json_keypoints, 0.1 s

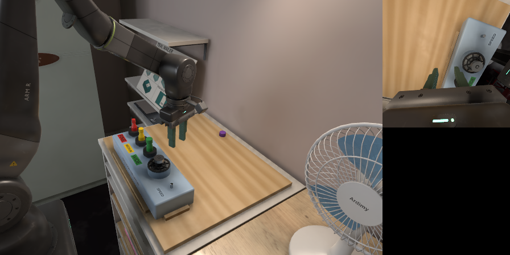R 518 62 1032, 0 0 -100, -93 -36 0, 40. Base. Camera 200 -486 1464, 48 71 -52, 85 -53 5
{"arm": {"points": [517.9, 62.5, 1151.7, 545.7, 73.0, 1031.6, 489.9, 51.2, 1031.7]}, "base": [0.0, 0.0, 0.000]}

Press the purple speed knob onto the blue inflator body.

{"arm": {"points": [572.4, 82.9, 1136.7, 597.6, 98.2, 1016.6, 546.8, 66.7, 1016.8]}, "base": [0.0, 0.1, 0.000]}
